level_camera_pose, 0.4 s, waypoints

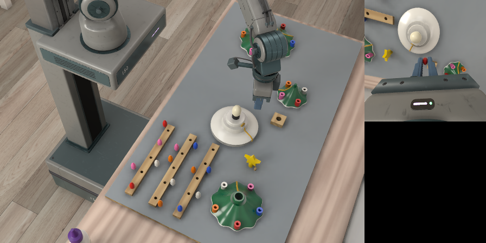R 221 1033 808, 0 100 -1, 14 1 99, 13. Base. Camera 1155, 0 81 58, 100 0 0
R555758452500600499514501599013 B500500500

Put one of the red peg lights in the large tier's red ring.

R566757475500600500471500596009
